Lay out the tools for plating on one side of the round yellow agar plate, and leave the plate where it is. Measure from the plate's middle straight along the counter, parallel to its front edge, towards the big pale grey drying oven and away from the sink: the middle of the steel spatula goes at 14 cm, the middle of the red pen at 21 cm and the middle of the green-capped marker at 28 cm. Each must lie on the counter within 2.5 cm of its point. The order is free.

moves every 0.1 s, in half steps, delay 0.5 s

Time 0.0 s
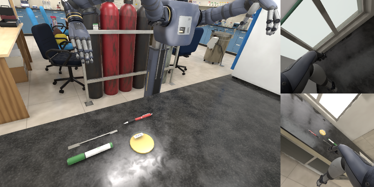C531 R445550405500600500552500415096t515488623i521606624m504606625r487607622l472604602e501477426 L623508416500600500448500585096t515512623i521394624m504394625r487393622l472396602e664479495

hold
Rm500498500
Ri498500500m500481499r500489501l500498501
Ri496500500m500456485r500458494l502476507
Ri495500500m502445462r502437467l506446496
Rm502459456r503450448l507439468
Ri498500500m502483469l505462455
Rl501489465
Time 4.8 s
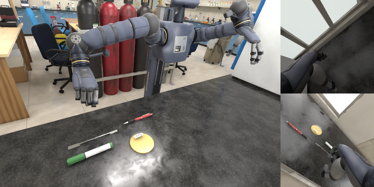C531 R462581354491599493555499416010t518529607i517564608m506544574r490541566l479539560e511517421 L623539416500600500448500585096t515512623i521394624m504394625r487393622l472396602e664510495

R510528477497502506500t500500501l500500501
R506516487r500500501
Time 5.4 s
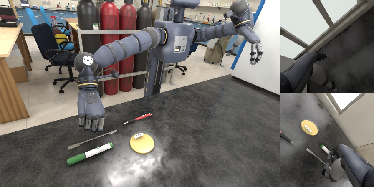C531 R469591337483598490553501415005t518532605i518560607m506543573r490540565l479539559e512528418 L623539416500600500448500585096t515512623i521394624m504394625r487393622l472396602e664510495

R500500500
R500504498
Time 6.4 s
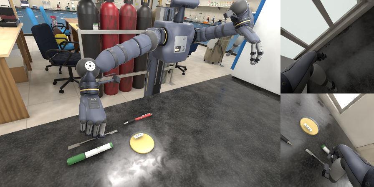C531 R470594335483598489553500415008t517530607i518563608m506543574r490540566l479539560e511531418 L623539416500600500448500585096t515512623i521394624m504394625r487393622l472396602e664510495

R500510500
R500510500
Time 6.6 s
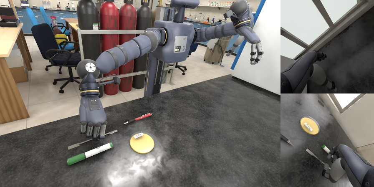C531 R470596335482598489553500415008t517530607i518563608m506543574r490540566l479539560e511532418 L623539416500600500448500585096t515512623i521394624m504394625r487393622l472396602e664510495

R500510500
R500510500
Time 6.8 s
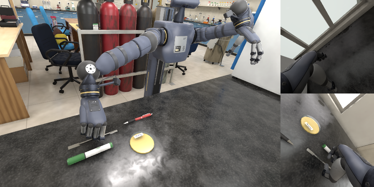C531 R470597335482598489553500415008t517530607i518563608m506543574r490540566l479539560e511533418 L623539416500600500448500585096t515512623i521394624m504394625r487393622l472396602e664510495

R500510500
R500512502
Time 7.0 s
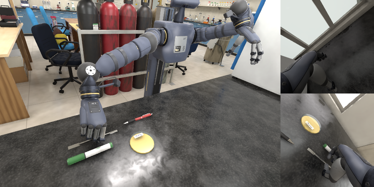C531 R470598335482598489553500415008t517530607i518563608m506543574r490540566l479539560e511534418 L623539416500600500448500585096t515512623i521394624m504394625r487393622l472396602e664510495

R502512502
R500500500
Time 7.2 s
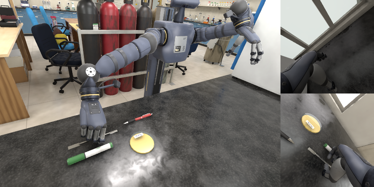C531 R470600335482598489553500415008t517530607i518563608m506543574r490540566l479539560e511535418 L623539416500600500448500585096t515512623i521394624m504394625r487393622l472396602e664510495

Ri500501501
hold
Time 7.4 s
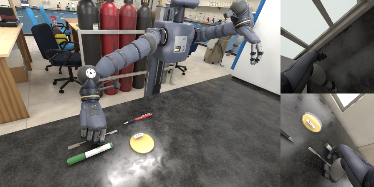C531 R469600335482598489553500415008t517530607i518563608m506543574r490540566l479539560e511535418 L623539416500600500448500585096t515512623i521394624m504394625r487393622l472396602e664510495

hold
Ri499501501
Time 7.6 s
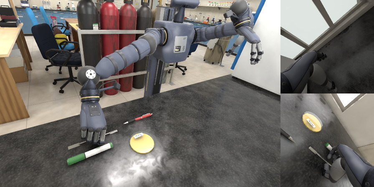C531 R470601335483598489553499415008t517531606i518563607m506543574r490540566l479539560e510535418 L623539416500600500448500585096t515512623i521394624m504394625r487393622l472396602e664510495

hold
Rt500505500i500496501
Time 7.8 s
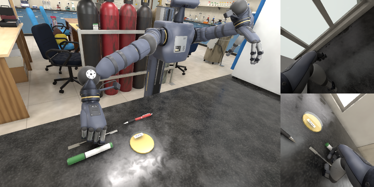C531 R470601335483598489553500415008t517531606i518563607m506543574r490540566l479539560e510535418 L623539416500600500448500585096t515512623i521394624m504394625r487393622l472396602e664510495

hold
Ri500495500
R500502502i501495500
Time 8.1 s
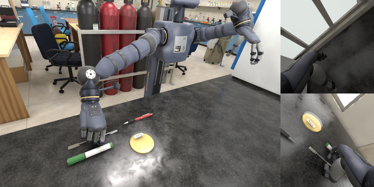C531 R469601335483598489553500415008t517530607i518563607m506543574r490540566l479539560e510535418 L623539416500600500448500585096t515512623i521394624m504394625r487393622l472396602e664510495

Rt500501500i501495500
Rt500501500i500495500
Rt500502500i500495500
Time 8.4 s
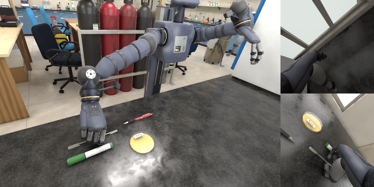C531 R470601335483598489553500415007t517531607i518563608m506543574r490540566l479539560e510535418 L623539416500600500448500585096t515512623i521394624m504394625r487393622l472396602e664510495

Rt500503500i500495500
Rt500503500
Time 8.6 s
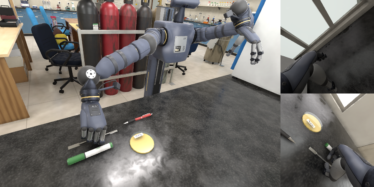C531 R470601335483598489553500415001t517535607i518559608m506543574r490540566l479539560e511535418 L623539416500600500448500585096t515512623i521394624m504394625r487393622l472396602e664510495

Rt500500499i500499500
Rt501502498i501498498m500500499r500500499l500500499
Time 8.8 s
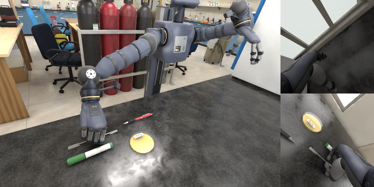C531 R470601335483598489553500415000t517536607i519557608m506543574r490540566l479539560e511535418 L623539416500600500448500585096t515512623i521394624m504394625r487393622l472396602e664510495

Rm500500497r500500497l500500497
Ri500497499
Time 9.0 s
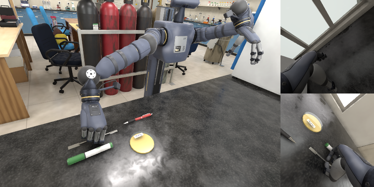C531 R470601335483598489553500415000t517536607i519555608m506543574r490540566l479539560e511535418 L623539416500600500448500585096t515512623i521394624m504394625r487393622l472396602e664510495

Rm500500497r500500497l501500497
Rm500500497l501501498
